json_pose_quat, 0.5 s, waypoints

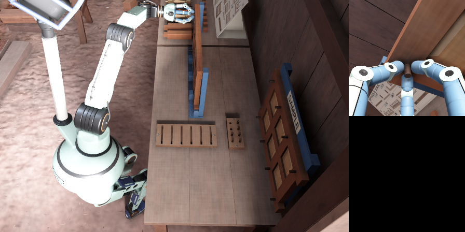R 707 213 297, 78 -62 -10, -7 6 -100, 12, tips 0 -14 145, 12 9 146, -11 7 146. Base. Camera -250 -807 1289, 37 45 -81, 77 -63 0
{"arm": {"position": [0.707, 0.213, 0.297], "rotation": [0.291, -0.318, 0.668, -0.606], "gripper": 0.012, "thumb": [0.000, -0.014, 0.145], "index": [0.012, 0.009, 0.146], "middle": [-0.011, 0.007, 0.146]}, "base": [0.000, 0.000, 0.000]}

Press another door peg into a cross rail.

{"arm": {"position": [0.687, 0.230, 0.300], "gripper": 0.023, "thumb": [0.000, -0.020, 0.146], "index": [0.017, 0.010, 0.146], "middle": [-0.017, 0.009, 0.147]}, "base": [0.000, 0.000, 0.001]}
